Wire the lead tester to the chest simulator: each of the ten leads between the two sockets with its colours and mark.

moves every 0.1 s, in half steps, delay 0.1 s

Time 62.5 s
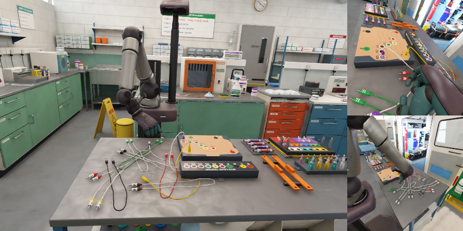C517 R478599496514595529588501453011t517528606i517566608m507544574r490540566l478539559e444481544

R448510489518426494500
R452510487516426496500
R454512487514426496500
R454512489512426498500
R452514491510426500500
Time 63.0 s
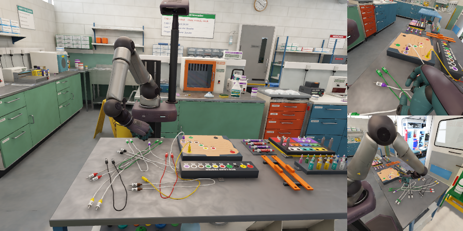C517 R465602493497589545600499508011t517528606i517566608m507544574r490540566l478539559e438495526

R452516491508426502500
R450520491508430502500
R454528491506438502500
R458534493506448502500
R468540494504464502500
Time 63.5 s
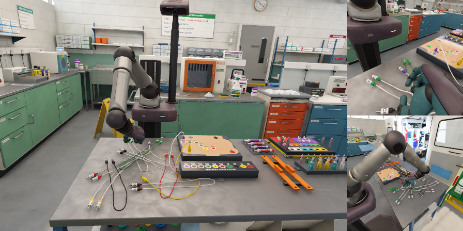C517 R452607489470586542578497562011t517528606i517566608m507544574r490540566l478539559e442508513

R478540498502480502500
R488528500
R496514502500496500500
hold
hold
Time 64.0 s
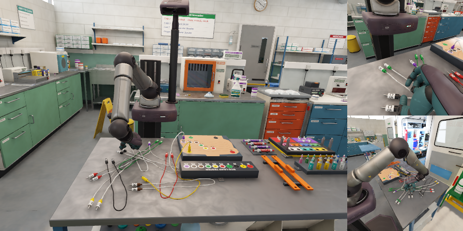C517 R449613488464585539569496572011t517528606i517566608m507544574r490540566l478539559e442512510

hold
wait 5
R494504508500490500500
R488510512500480500500
R486512514500470500500
R486512512500466500500
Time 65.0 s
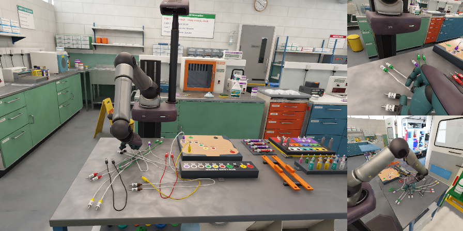C517 R448614489462585537565496576011t517528606i517566608m507544574r490540566l478539559e443512510

R488510512500464500500e524498494
R490510512500464500500
R490512510500464500500
R490512510500464500500
R492514510500462500500
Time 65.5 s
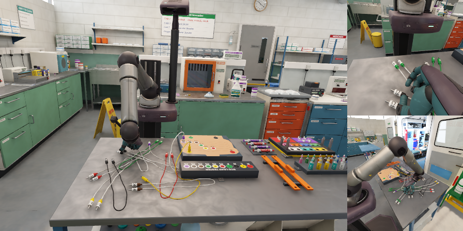C517 R445617491454585525542496590011t517528606i517566608m507544574r490540566l478539559e447511509

R494514510498462500500
R496516508500464500500
R496516508500466500500
R496518506500472500500
R496518506500478500500t500500501
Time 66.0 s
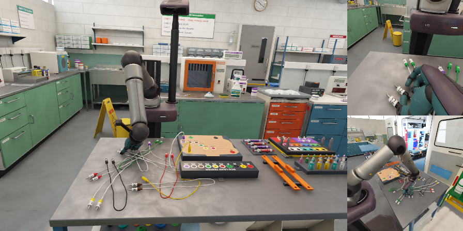C517 R444620492448585511515496599011t517529606i517566608m507544574r490540566l478539559e452510509

hold
hold
R498504502
Rt498499501
hold
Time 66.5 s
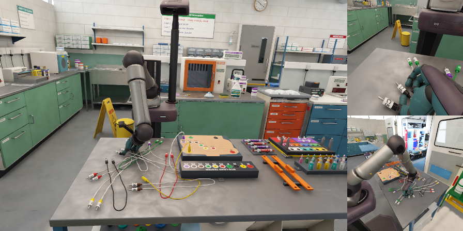C517 R443622492447585506505496600011t519529606i517566608m507544574r490540566l478539559e453510509

Rt498504501i501495500
hold
Rt499504500i501495500
Ri500495500
Rt498503500i500495500
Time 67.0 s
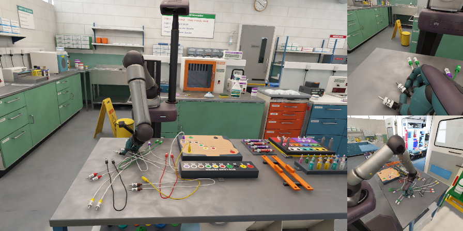C517 R444622492447585505505497600006t519531606i518561608m507544574r490540566l478539559e453510509

Ri500495500
Rt498500500i500498499
Rt499505498i501495497m500500499r500500498l501501499
Rt500509496i502491495m500500497r500500497l501501497
Rt500510496i502491495
